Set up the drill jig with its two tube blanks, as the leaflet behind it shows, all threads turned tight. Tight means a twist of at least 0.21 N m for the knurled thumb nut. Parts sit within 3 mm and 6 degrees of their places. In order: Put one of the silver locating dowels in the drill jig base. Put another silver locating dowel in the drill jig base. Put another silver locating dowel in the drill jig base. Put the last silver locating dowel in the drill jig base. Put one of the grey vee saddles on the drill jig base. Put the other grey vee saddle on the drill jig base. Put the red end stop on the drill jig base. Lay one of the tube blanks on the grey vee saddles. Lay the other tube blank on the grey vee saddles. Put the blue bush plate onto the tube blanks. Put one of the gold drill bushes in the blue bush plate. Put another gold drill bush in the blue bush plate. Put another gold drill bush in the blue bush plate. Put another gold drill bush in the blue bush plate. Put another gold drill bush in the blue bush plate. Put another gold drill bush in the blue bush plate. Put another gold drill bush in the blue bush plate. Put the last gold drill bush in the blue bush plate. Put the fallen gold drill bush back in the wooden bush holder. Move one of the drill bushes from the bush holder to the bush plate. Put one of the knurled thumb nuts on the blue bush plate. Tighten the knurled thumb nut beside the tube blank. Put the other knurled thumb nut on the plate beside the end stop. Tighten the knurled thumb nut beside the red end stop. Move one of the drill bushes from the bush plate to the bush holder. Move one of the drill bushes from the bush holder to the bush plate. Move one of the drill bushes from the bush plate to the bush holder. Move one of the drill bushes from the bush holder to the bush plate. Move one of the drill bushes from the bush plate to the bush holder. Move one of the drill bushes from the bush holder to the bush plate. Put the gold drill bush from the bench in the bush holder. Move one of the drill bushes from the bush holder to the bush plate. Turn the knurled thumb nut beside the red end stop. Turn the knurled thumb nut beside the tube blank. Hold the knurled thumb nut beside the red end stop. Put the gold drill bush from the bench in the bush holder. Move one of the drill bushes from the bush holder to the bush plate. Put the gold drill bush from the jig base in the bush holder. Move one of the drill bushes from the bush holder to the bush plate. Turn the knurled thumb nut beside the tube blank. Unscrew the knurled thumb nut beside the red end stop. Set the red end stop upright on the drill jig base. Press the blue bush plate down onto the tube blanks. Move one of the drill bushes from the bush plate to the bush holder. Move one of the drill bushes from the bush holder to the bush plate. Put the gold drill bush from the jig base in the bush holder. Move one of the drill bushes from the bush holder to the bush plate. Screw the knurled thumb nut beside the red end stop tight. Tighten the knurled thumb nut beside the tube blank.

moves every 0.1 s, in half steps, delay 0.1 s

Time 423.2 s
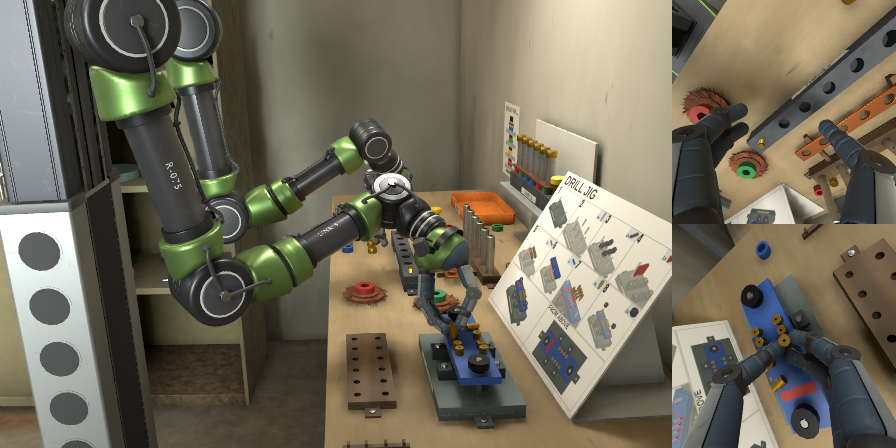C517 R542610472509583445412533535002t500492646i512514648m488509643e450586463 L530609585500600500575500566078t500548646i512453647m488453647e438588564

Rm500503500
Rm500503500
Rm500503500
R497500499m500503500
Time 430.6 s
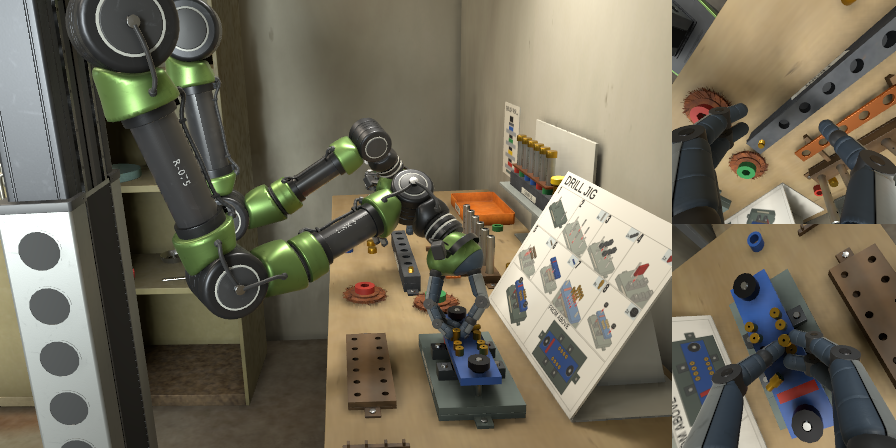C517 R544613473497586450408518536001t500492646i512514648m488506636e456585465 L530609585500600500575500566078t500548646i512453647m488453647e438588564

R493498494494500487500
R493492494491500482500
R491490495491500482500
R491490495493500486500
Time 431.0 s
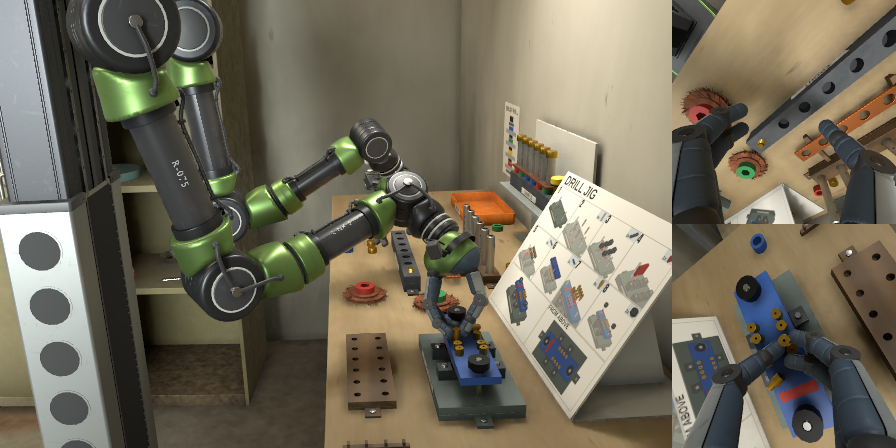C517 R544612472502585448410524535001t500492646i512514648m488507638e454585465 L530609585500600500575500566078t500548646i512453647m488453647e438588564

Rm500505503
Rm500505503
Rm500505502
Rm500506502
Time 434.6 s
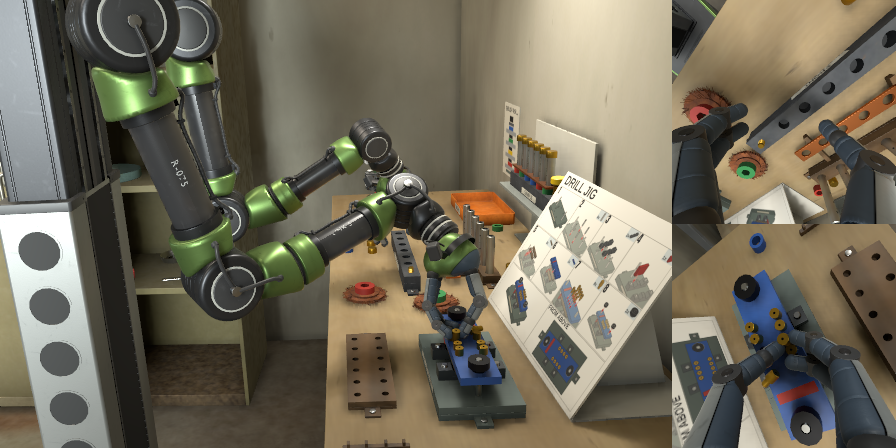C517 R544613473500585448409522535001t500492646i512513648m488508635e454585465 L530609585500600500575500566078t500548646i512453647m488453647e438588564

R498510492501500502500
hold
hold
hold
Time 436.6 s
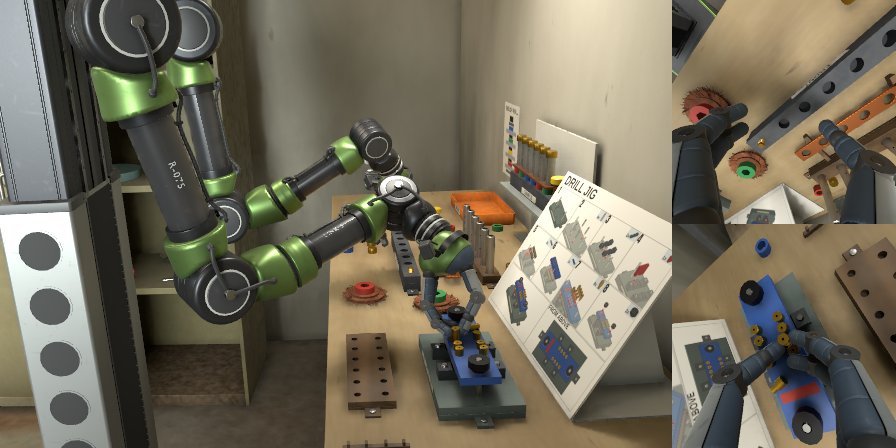C517 R543611472507583445411531534002t500492646i512513648m488510637e451586464 L530608585500600500575500566078t500548646i512453647m488453647e438588564

R497498499499500498500m500505502
Rm500505502
Rm500505502
Rm500505502
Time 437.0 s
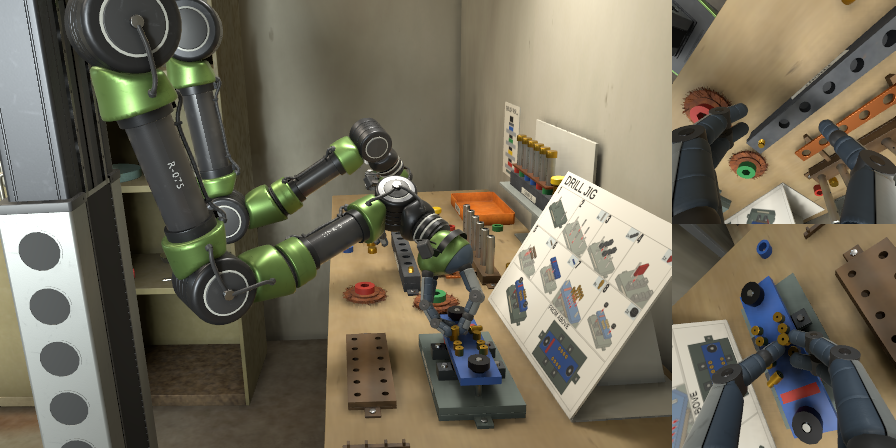C517 R543611472508583444412532534004t500492646i512513648m488513638e451586464 L530609585500600500575500566078t500548646i512453647m488453647e438588564

hold
hold
hold
hold
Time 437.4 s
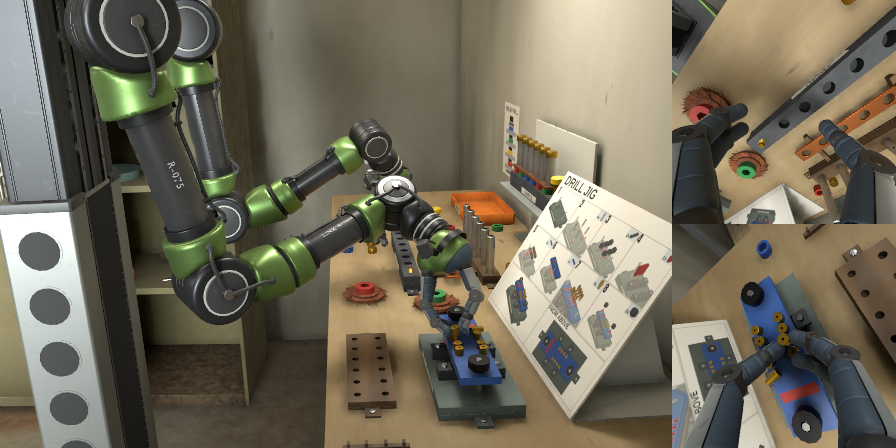C517 R543611472508583444412532534005t500492646i512513648m488515638e451586464 L530608585500600500575500566078t500548646i512453647m488453647e438588564

hold
hold
hold
hold
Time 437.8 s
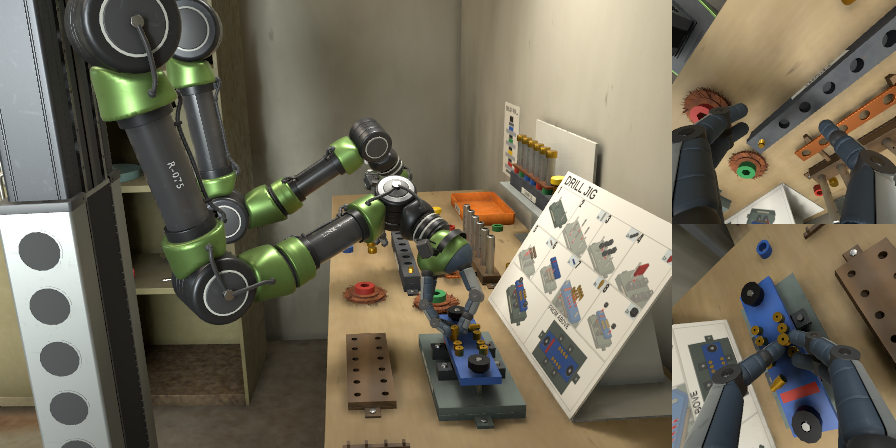C517 R543611472508583444412532534005t500492646i512513648m488515638e451586464 L530608585500600500575500566078t500548646i512453647m488453647e438588564

hold
hold
hold
hold
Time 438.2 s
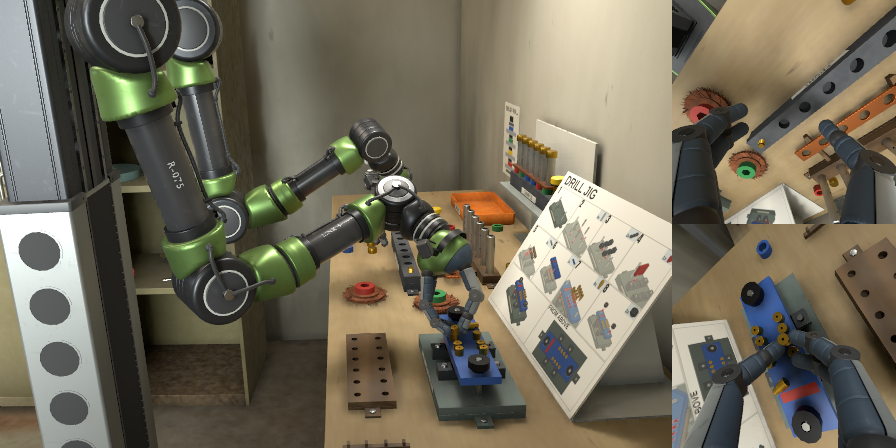C517 R543611472508583444412532534005t500492646i512513648m488515638e451586464 L530608585500600500575500566078t500548646i512453647m488453647e438588564

hold
hold
R498510496508500507500
R498516496513500514500
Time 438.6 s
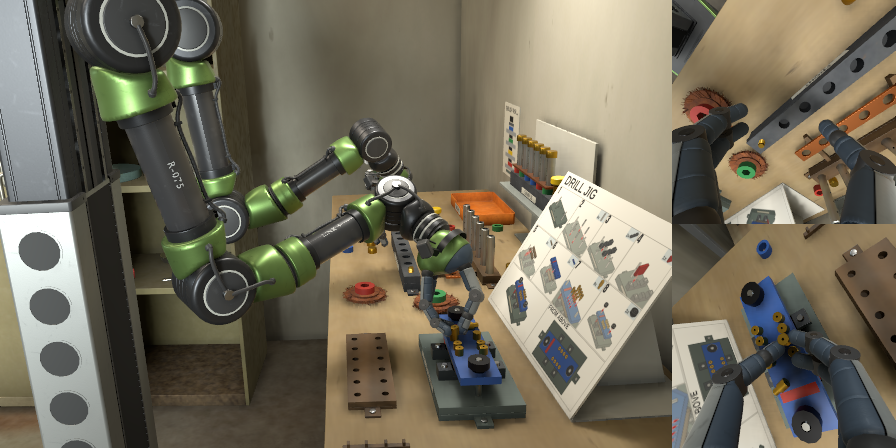C517 R543611472508583444412532534005t500492646i512513648m488515638e451586464 L530608585500600500575500566078t500548646i512453647m488453647e438588564

R496516497m500505502
R496514497507500510500m500505502
R498512496506500513500m500505502
R501510493506500517500
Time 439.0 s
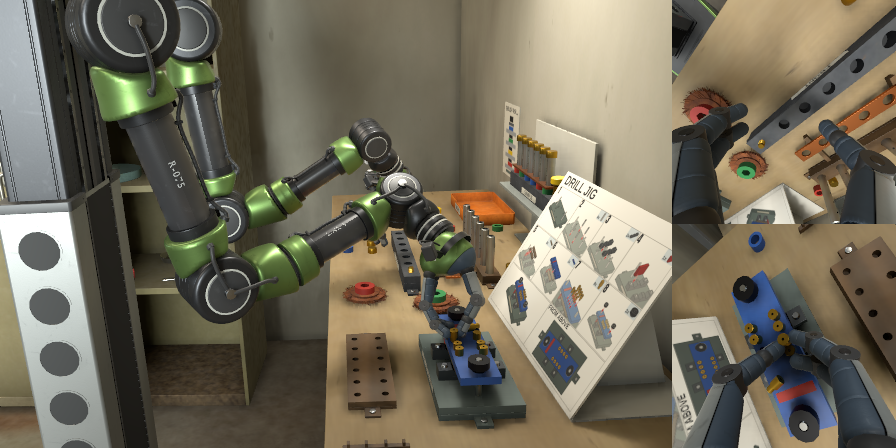C517 R543613473503586449410524536004t500492646i512513648m488513635e452586464 L530609585500600500575500566078t500548646i512453647m488453647e438588564

R503510492508500521500m500505502
R504510494507500519500
hold
R499508494503500507500
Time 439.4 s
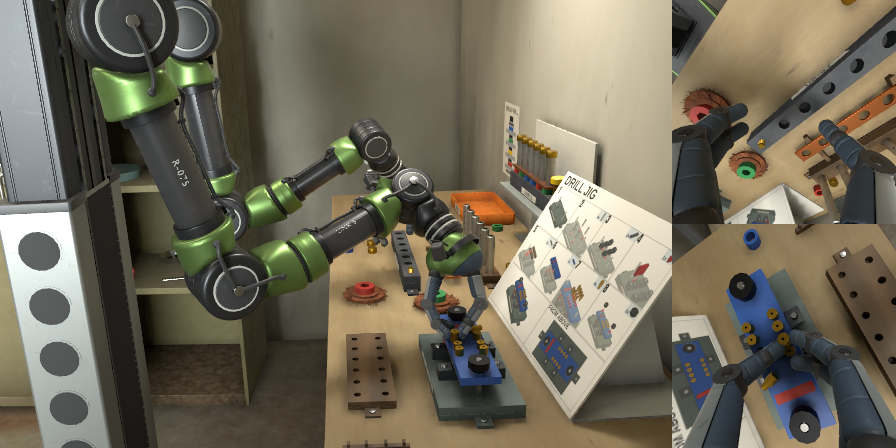C517 R543613472495588452408515537004t500493645i512513648m488513634e455585465 L530608585500600500575500566078t500548646i512453647m488453647e438588564

R499508494
hold
hold
R496502495497500495500
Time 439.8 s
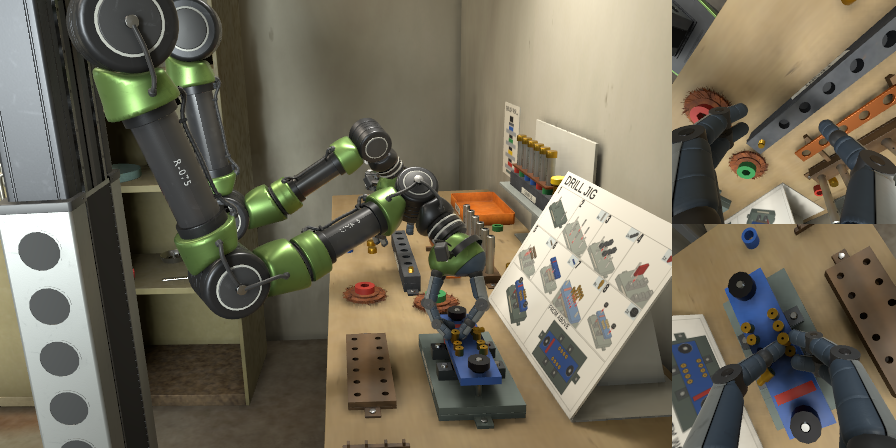C517 R544613472493588453408512537004t500493645i512513648m488514634e457584465 L530609585500600500575500566078t500548646i512453647m488453647e438588564

R496498495494500487500
R494492496491500482500
R492488497493500481500
R494488496495500485500
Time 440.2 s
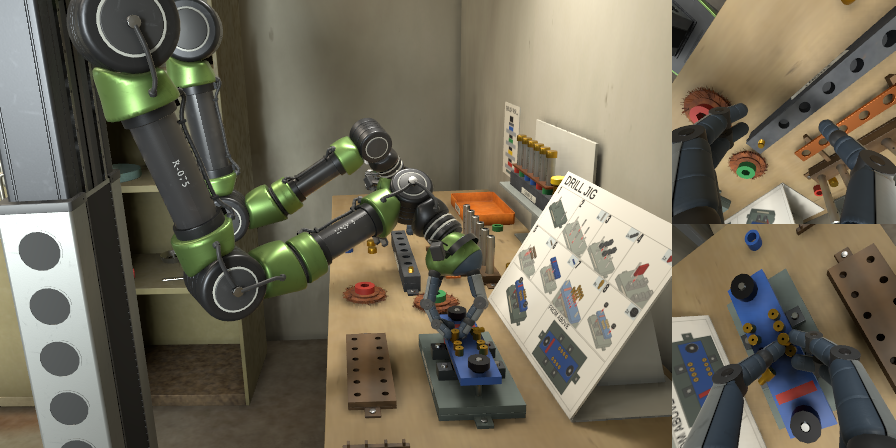C517 R543613472497587452408517536004t500493645i512513648m488514635e455585465 L530609585500600500575500566078t500548646i512453647m488453647e438588564

R495492498m500505502
Rm500505502
Rm500505502
Rm500505502
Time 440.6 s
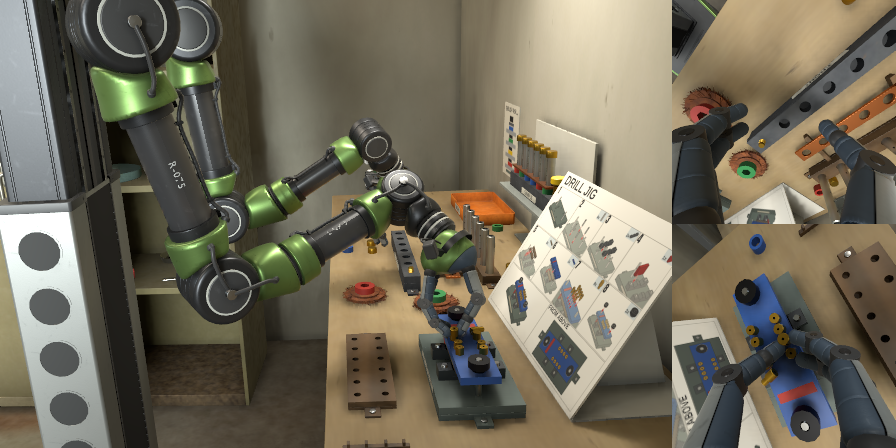C517 R543611472503586450410524536007t500493645i512513648m488520638e452586464 L530608585500600500575500566078t500548646i512453647m488453647e438588564

Rm500505502
Rm500504502
hold
hold
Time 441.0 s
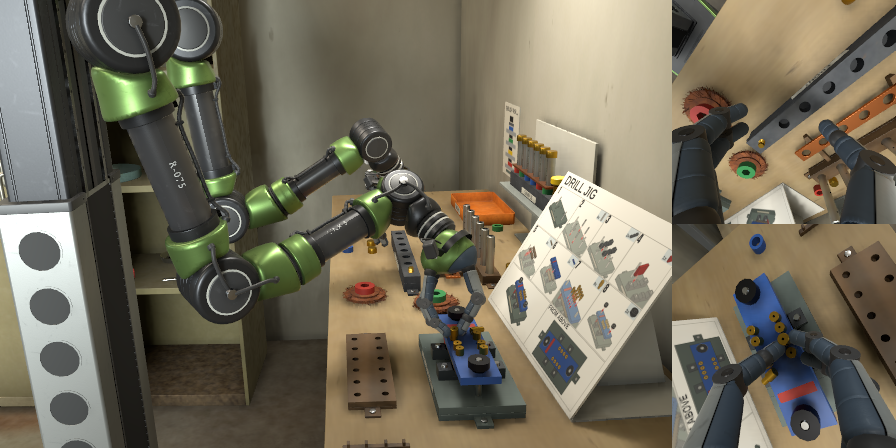C517 R543611472503586450410524536010t500493645i512513648m488525640e452586464 L530608585500600500575500566078t500548646i512453647m488453647e438588564

R498500501489500494500
R499504503479502488500
R497506504472500482500
R497508504472500482500
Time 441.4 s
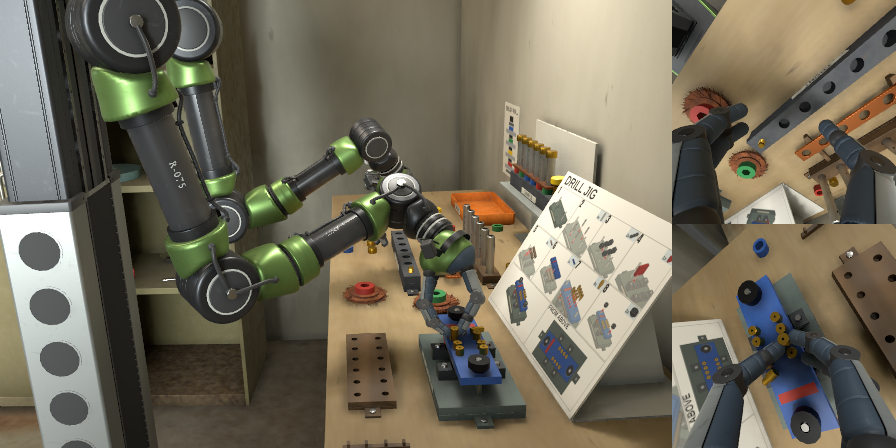C517 R543612472505583444411529535010t500493645i512513648m488526641e452586464 L530608585500600500575500566078t500548646i512453647m488453647e438588564

R497510504478500486500
R498512501m500504501
R499514498
R499512498498500501500
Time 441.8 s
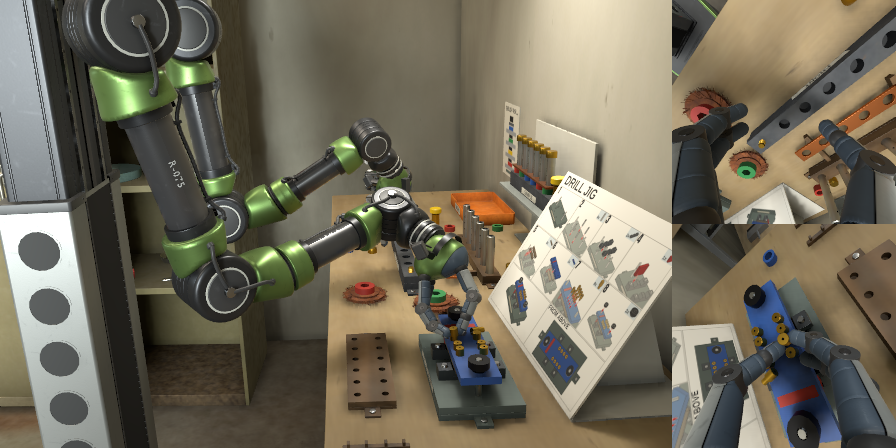C517 R543612473510576436413538531009t500493645i512513648m488524639e451586465 L530608585500600500575500566078t500548646i512453647m488453647e438588564

R501512497503500507500m500506502
R505512496505500515500m500506502
R506512495509500518500m500506502
R507512497509500518500
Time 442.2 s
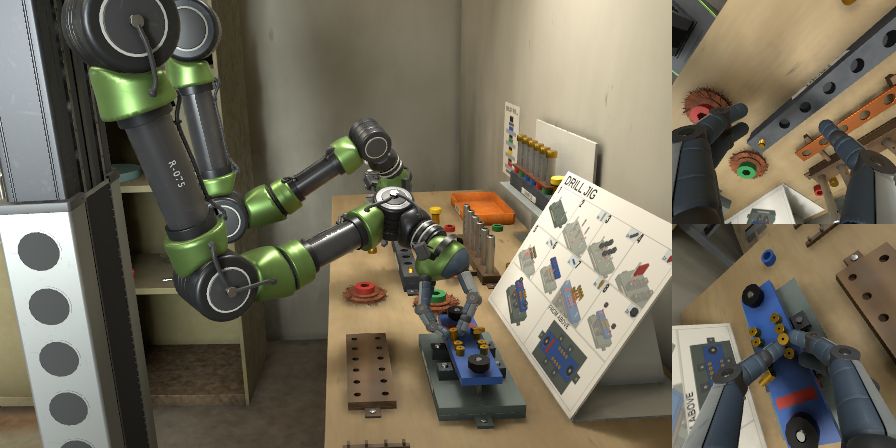C517 R543613472507577436411534531008t500493645i512513648m488523638e452585465 L530608585500600500575500566078t500548646i512453647m488453647e439588564

hold
hold
hold
hold
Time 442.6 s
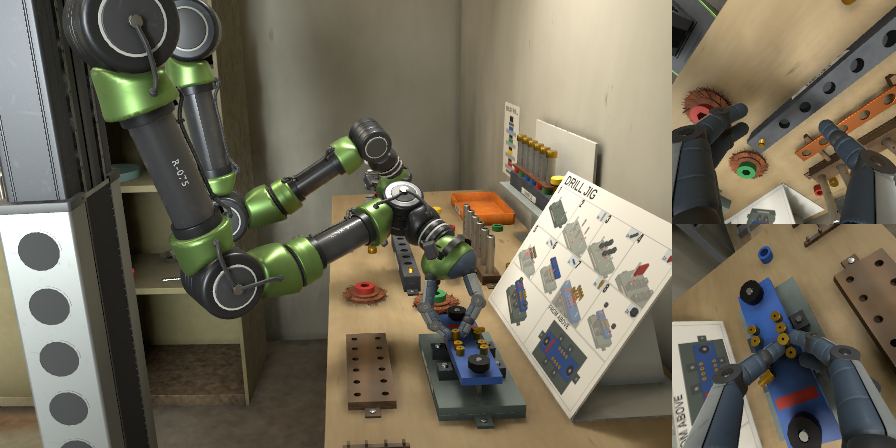C517 R544613472502579439409527532008t500493645i512513648m488523637e454585466 L530608585500600500575500566078t500548646i512453647m488453647e439588564

R497504499497502493500
R497498499494502487500
R496494500491500482500
R495490498492500479500
R493492499m500501501
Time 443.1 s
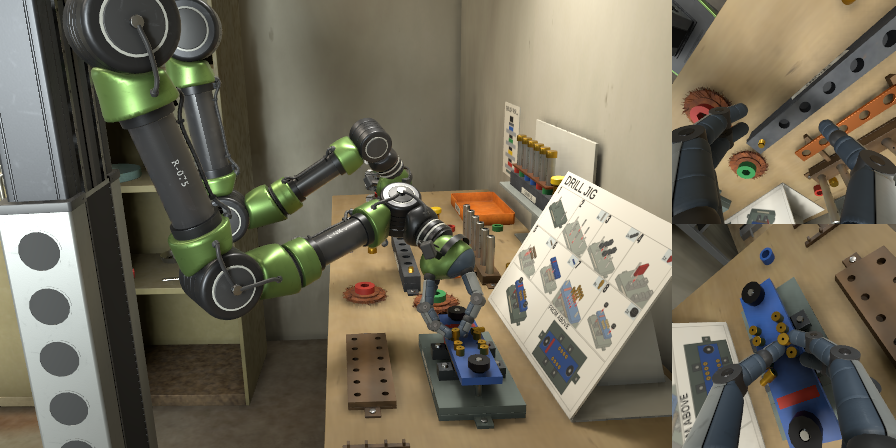C517 R544612472505578437411532532009t500493645i512513648m488524638e453585466 L530609585500600500575500566078t500548646i512453647m488453647e439588564

R495494498m500501501
Rm500501501
R497498499499500498500
Rm500501501
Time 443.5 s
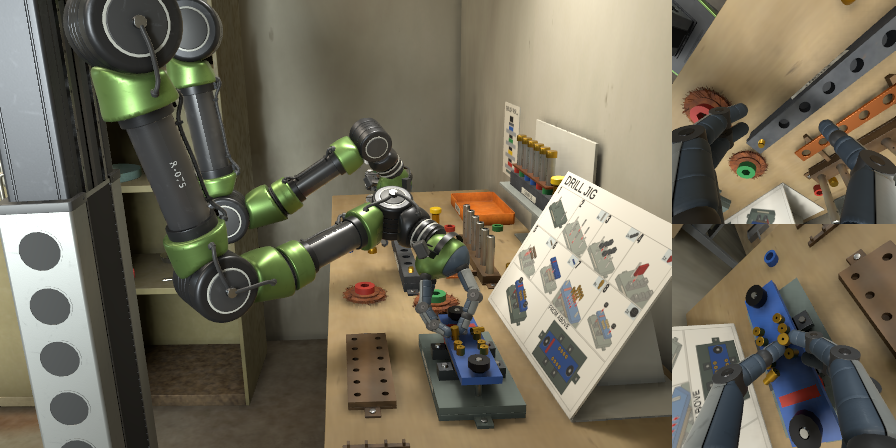C517 R543612472510576436413538531010t500493645i512513648m488526640e451586465 L530608585500600500575500566078t500548646i512453647m488453647e438588564

Rm500501501
hold
hold
R498500496m500502501
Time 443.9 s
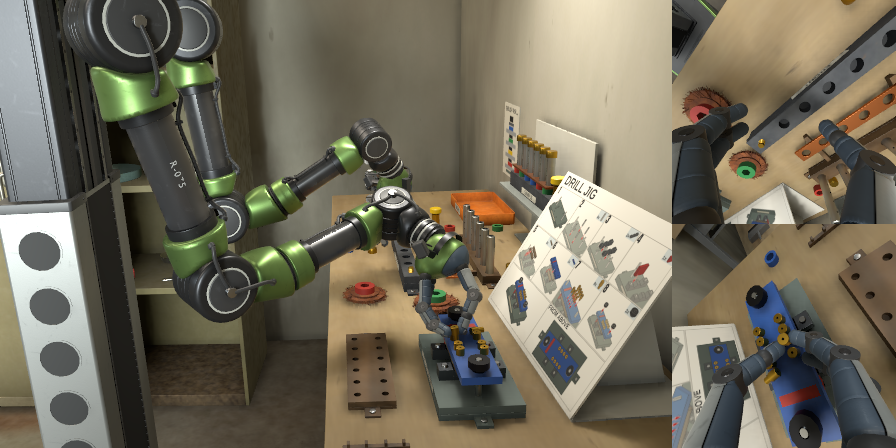C517 R543611473511575435413539531010t500493645i512513648m488526640e451586465 L530608585500600500575500566078t500548646i512453647m488453647e438588564

Rm500503501
hold
Rm500504501
hold
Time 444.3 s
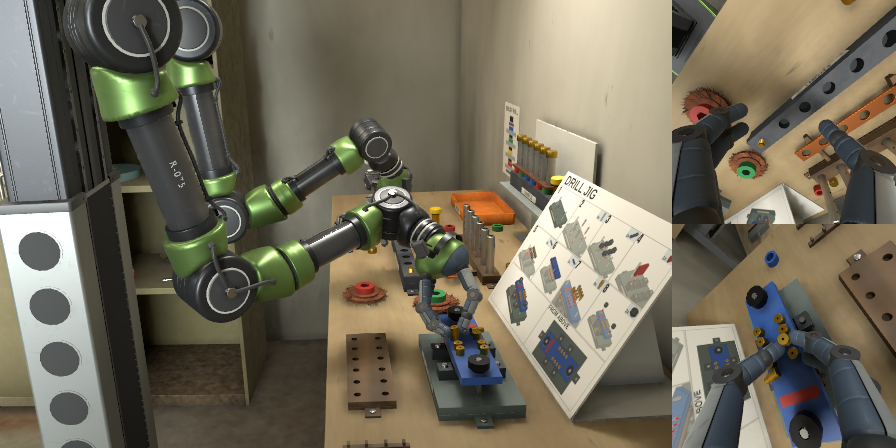C517 R543611472511576435413538531010t500493645i512513648m488527641e451586465 L530608585500600500575500566078t500548646i512453647m488453647e438588564

hold
hold
hold
Rm500506501
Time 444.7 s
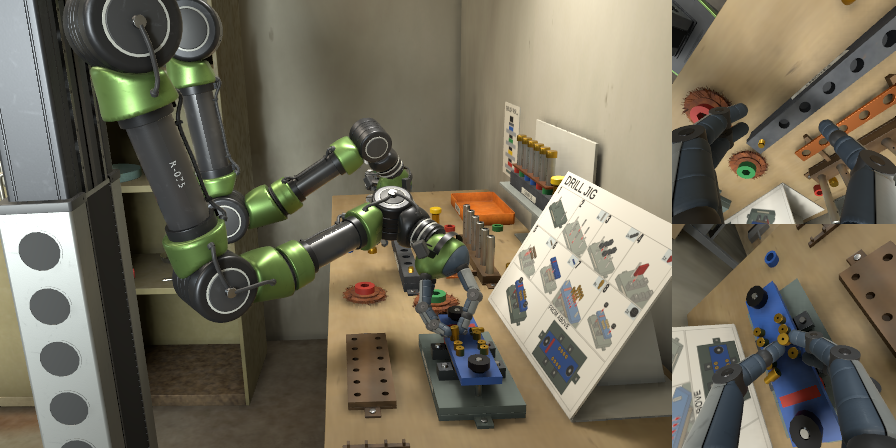C517 R543611472511576435413538531010t500493645i512513648m488527641e451586465 L530608585500600500575500566078t500548646i512453647m488453647e438588564

hold
hold
hold
Rm500506501
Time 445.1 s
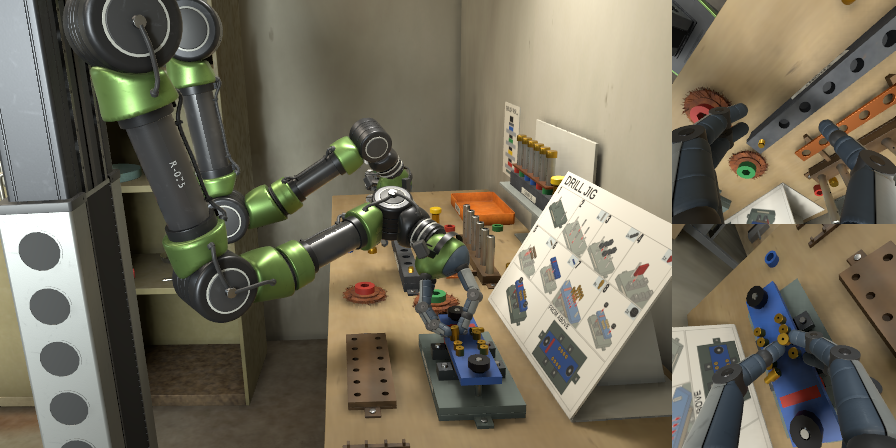C517 R543611472511576435413538531011t500493645i512513648m488528640e451586465 L530608585500600500575500566078t500548646i512453647m488453647e438588564

hold
hold
hold
hold
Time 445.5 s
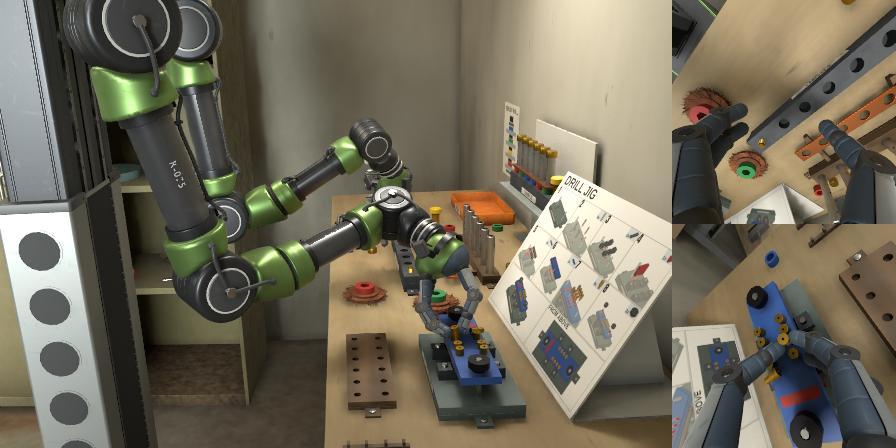C517 R543611472511576435413538531011t500493645i512513648m488528640e451586465 L530608585500600500575500566078t500548646i512453647m488453647e438588564

Rm500506501
R497502499
hold
Rm500506501
Rm500506501
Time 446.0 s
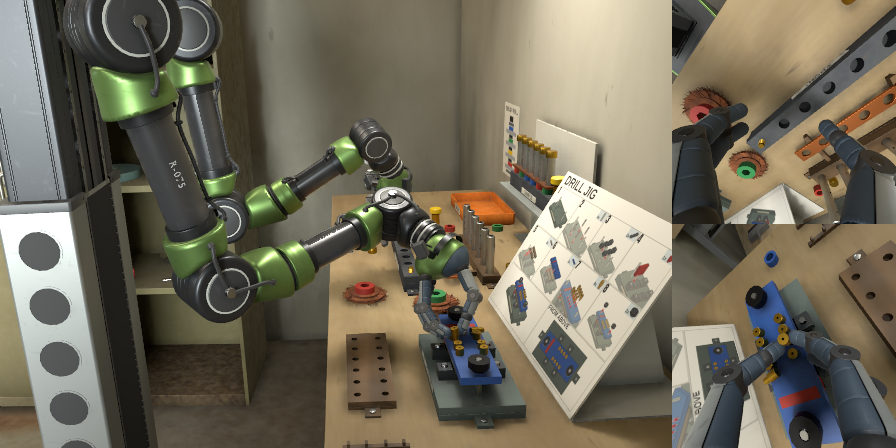C517 R543612472510576435413538531014t500493645i512513648m488533641e451586465 L530609585500600500575500566078t500548646i512453647m488453647e438588564

Rm500506501
Rm500506501
Rm500506500
hold
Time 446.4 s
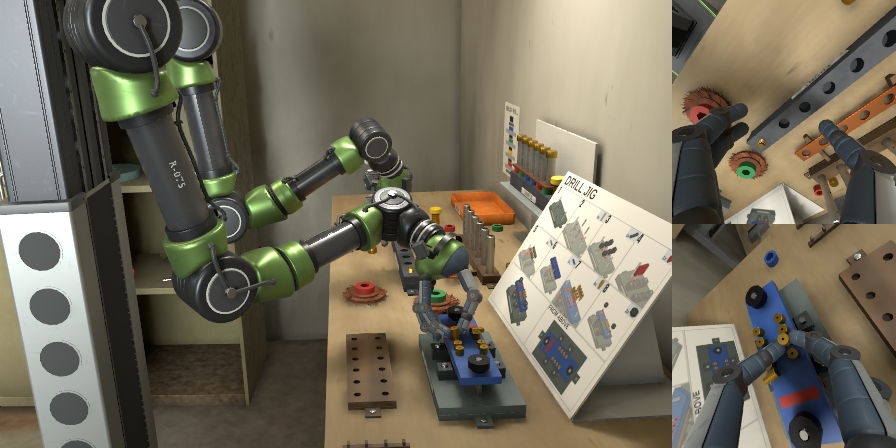C517 R543612472511575435413539531017t500493645i512513648m488540642e451586465 L530608585500600500575500566078t500548646i512453647m488453647e438588564

hold
hold
Rm500501501
Rm500499501
hold
Rm500499501
Rm500500501
Rm500501501
Rm500501501
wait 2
Rm500504500
Rm500500501
hold
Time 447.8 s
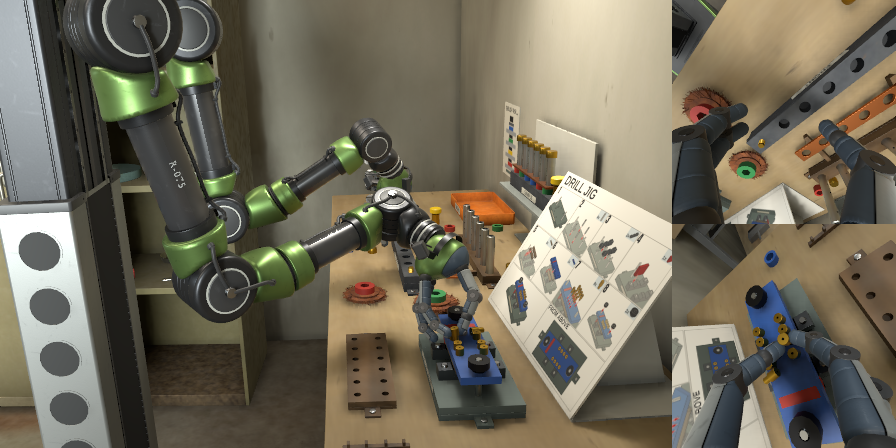C517 R543612472511575435413539531020t500493645i512513648m488546645e451586465 L530608585500600500575500566078t500548646i512453647m488453647e438588564

Rm500499501
hold
Rm500501501
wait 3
Rm500506500
Rm500502501
Rm500502501
Rm500501501
Rm500502500
Rm500503500
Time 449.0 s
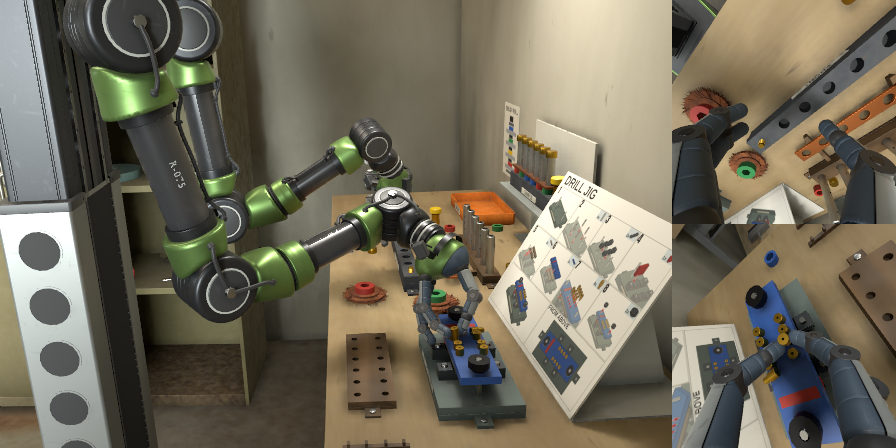C517 R543612472511575435413539531022t500493645i512513648m488551647e451586465 L530609585500600500575500566078t500548646i512453647m488453647e438588564

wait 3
Rm500503500
Rm500501501
Rm500501501
Rm500501501
Rm500502500
Rm500503500
Rm500503500
hold
hold
Rm500503500
hold
hold
Rm500503500
hold
Rm500503500
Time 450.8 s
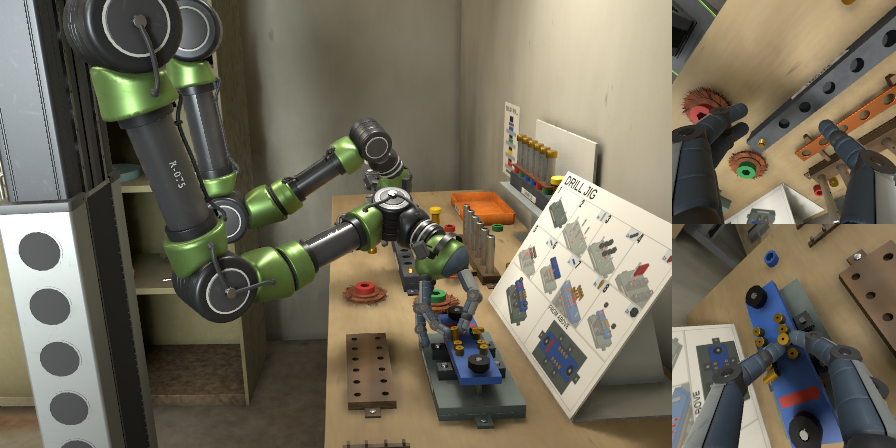C517 R543612472511575435413539531028t500493645i512513648m488562648e451586465 L530609585500600500575500566078t500548646i512453647m488453647e438588564

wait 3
R497506499501498502500
R497512499503496505500
hold
R497508499503498505500
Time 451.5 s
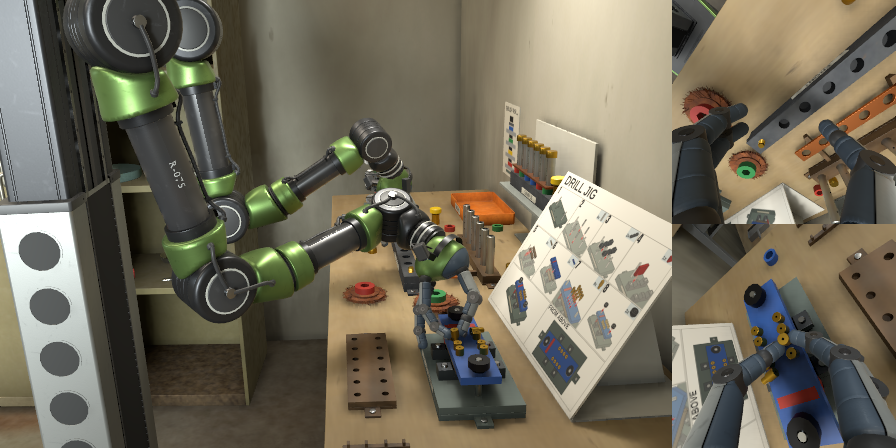C517 R543613472510576436412537530029t500493645i512513648m488564648e451586465 L530609585500600500575500566078t500548646i512453647m488453647e438588564

R499504498503500507500
R501502497504500514500
R503502496506500517500
R502502499506500517500
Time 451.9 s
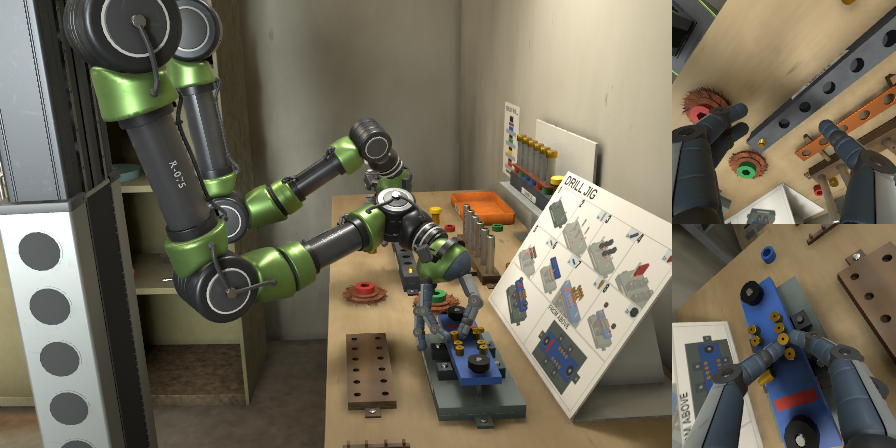C517 R543614472507577437410532530029t500493646i512513648m488564648e451586465 L530608585500600500575500566078t500548646i512453647m488453647e438588564

R502502499
hold
hold
hold
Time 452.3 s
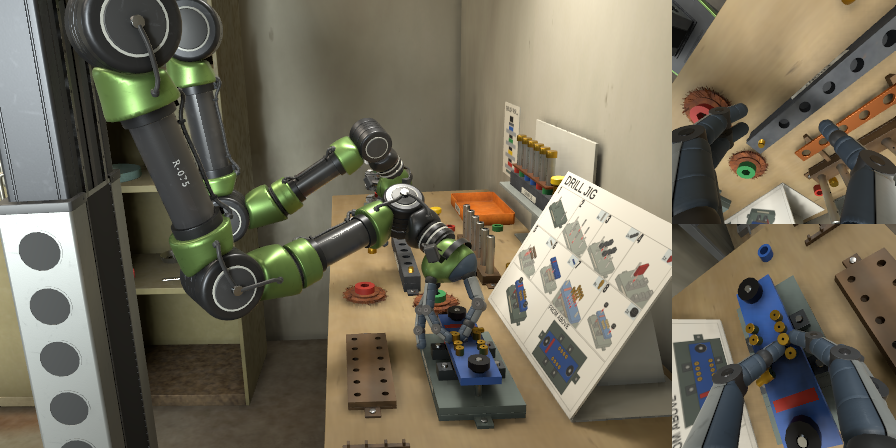C517 R544614472502579439408526531029t500493646i512513648m488564648e454585466 L530609585500600500575500566078t500548646i512453647m488453647e438588564

R497500499
R497502499
hold
hold
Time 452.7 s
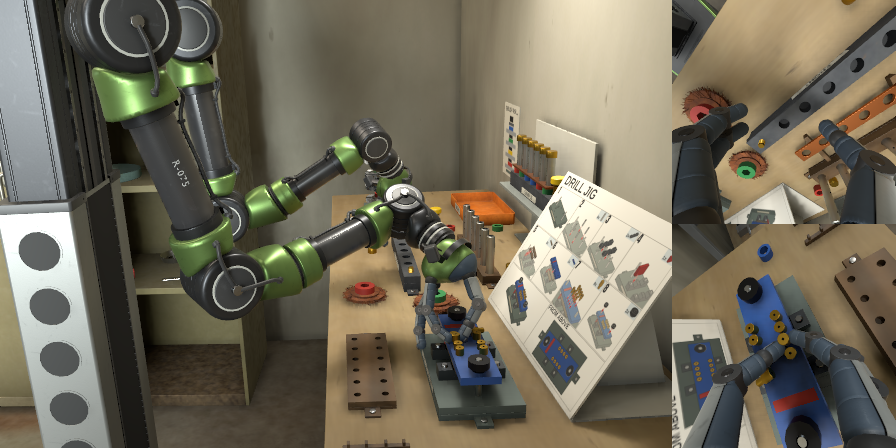C517 R544614472502579439409526531029t500493646i512513648m488564648e454585466 L530608585500600500575500566078t500548646i512453647m488453647e438588564

Rt500497499i500503499m500503499
hold
hold
Rt500497499i500504500m500501500
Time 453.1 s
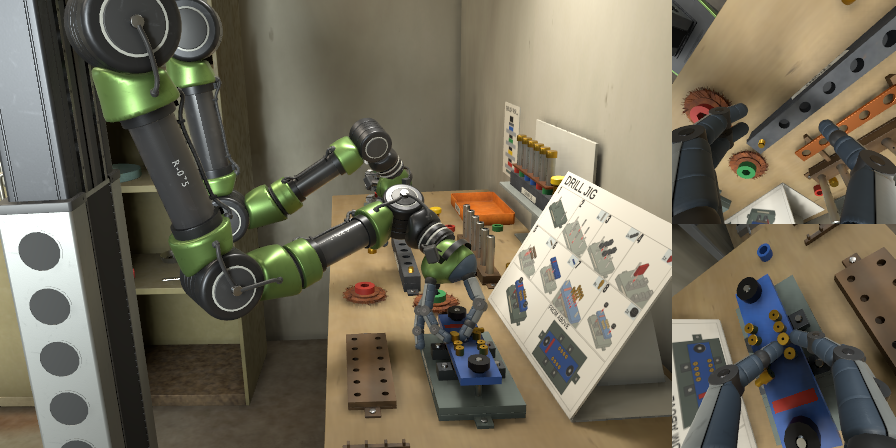C517 R544615472502579439409526531034t500490645i512515647m488566648e454585466 L530609585500600500575500566078t500548646i512453647m488453647e438588564

Rt500496500i500506502
Rt500494501i500506502m500501500
Rm500501500
Ri500500499m500501500
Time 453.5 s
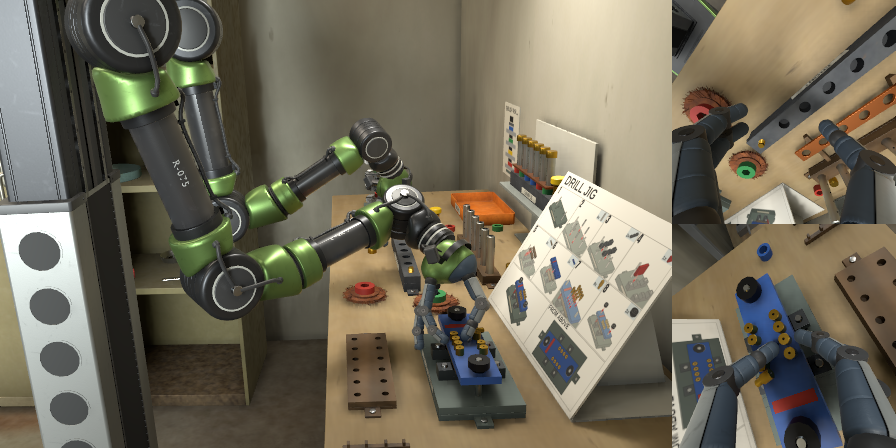C517 R544615472502579439408526531042t500485645i512520648m488567648e454585466 L530609585500600500575500566078t500548646i512453647m488453647e438588564

Rm500501500
Rt500499500m500501500
Rm500501500
Rm500501500
Rm500502500
hold
R499498498m500502499
R499490498m500502499
R497480499
R497472499m500501500
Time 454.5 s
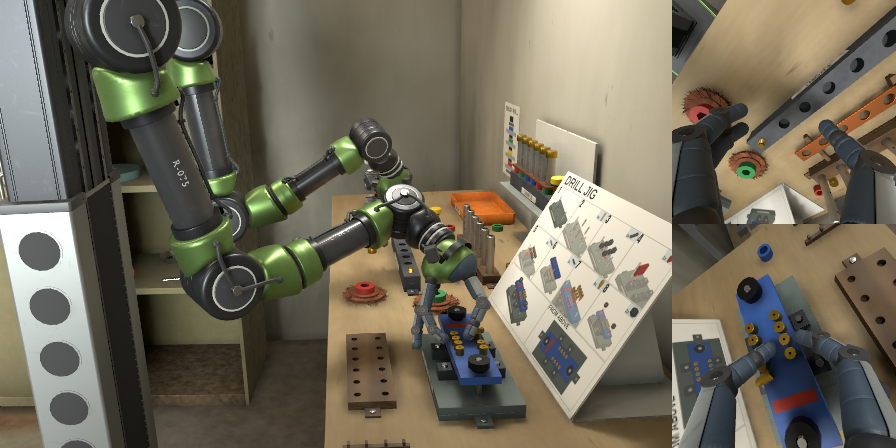C517 R544614472502579439408526531046t500483645i512520647m488572647e454585466 L530609585500600500575500566078t500548646i512453647m488453647e438588564

R497470499
R497470499
R497470499m500501500
R499478498
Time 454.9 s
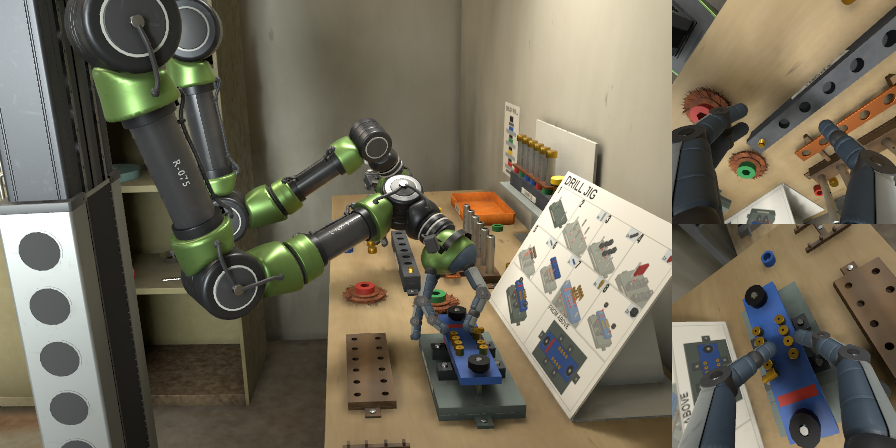C517 R543610472502579439408526531046t500483645i512520647m488573647e454585466 L530608585500600500575500566078t500548646i512453647m488453647e438588564

hold
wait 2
R497498499
hold
hold
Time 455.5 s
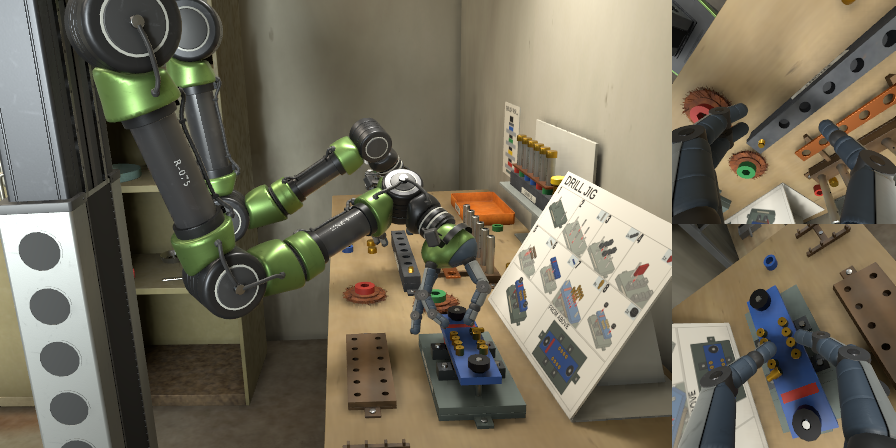C517 R544608472502579439408526531047t500483645i512520647m488574647e454585466 L530608585500600500575500566078t500548646i512453647m488453647e438588564

hold
R497492499
R497488499
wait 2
R499496498
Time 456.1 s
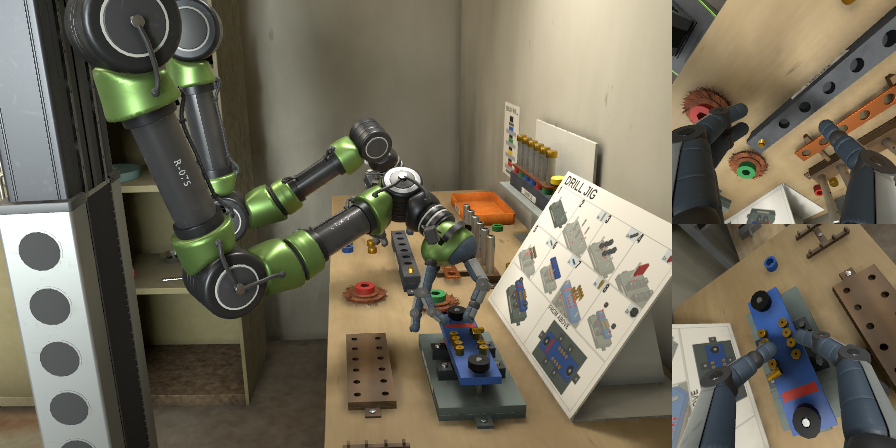C517 R543607472502579439408526531047t500483645i512520647m488574647e455585466 L530609585500600500575500566078t500548646i512453647m488453647e438588564

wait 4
R498498501
hold
hold
Rt500497501i500503500
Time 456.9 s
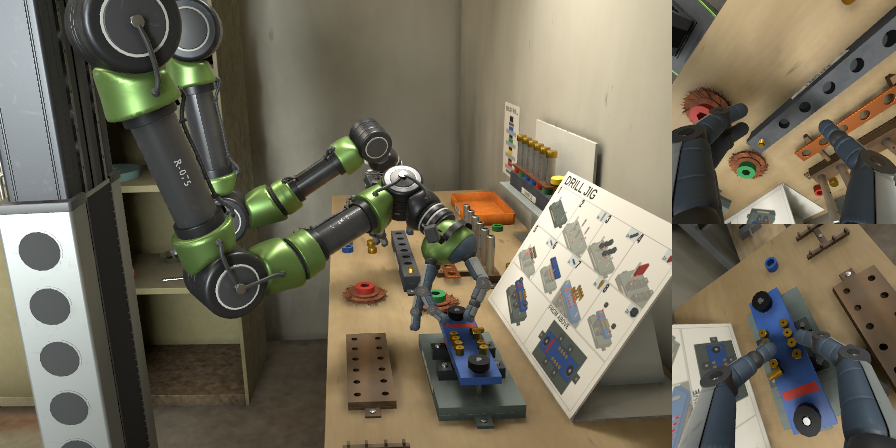C517 R544606472502579439408526531047t500483645i512520647m488574647e455585467 L530608585500600500575500566078t500548646i512453647m488453647e438588564

R499498498t500484504i500516503
Rt500463505i500529504
Rt500454501i500543501
Rt500462496i500533498
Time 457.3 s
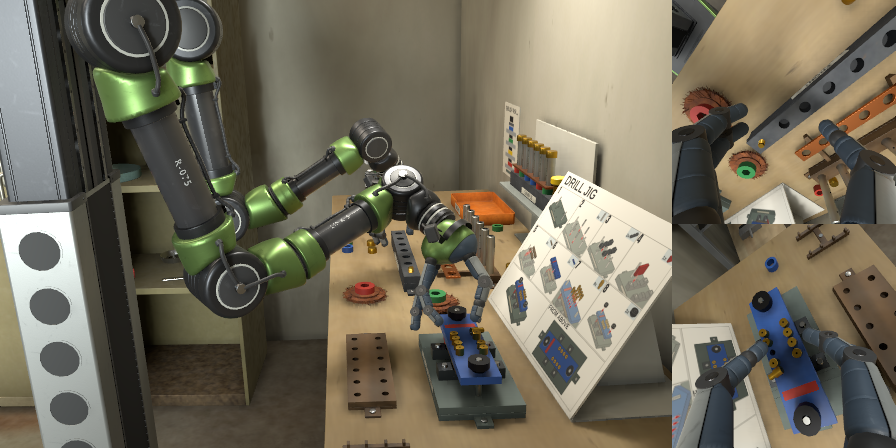C517 R544606472502579439408526531071t500466650i512534650m488574647e455585467 L530609585500600500575500566078t500548646i512453647m488453647e438588564

R497498499i500522496
Rt500488496i500513496
hold
hold
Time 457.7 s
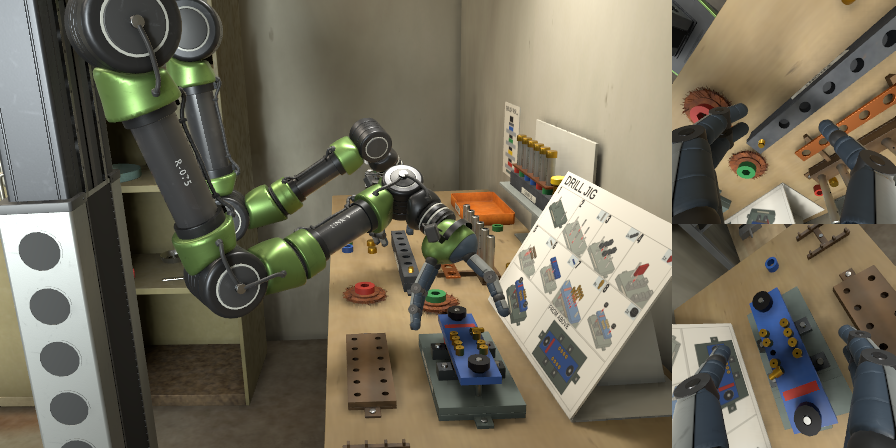C517 R544606472502579439408526531126t500428646i512569648m488574647e455585467 L530609585500600500575500566078t500548646i512453647m488453647e438588564

R504496503513496500500t500509500i500492499m500491500
R512494507527492501500t500513500i500488500m500488500
R524494513546486505500t500512500i500489500m500489500
R531494519561480507500t500511500i500489500m500489500
